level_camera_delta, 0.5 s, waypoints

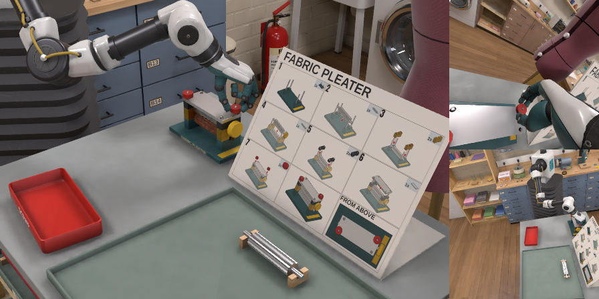R 21 673 1290, 0 100 0, 98 0 19, 19, tips 15 31 124, 24 65 125, 6 64 125, -10 40 59, -22 40 53. Base. Camera 786, 0 52 85, 100 0 0

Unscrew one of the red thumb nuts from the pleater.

R500496501500597500501t500501500i501500500m500499500r500500507l501499507 B500500500
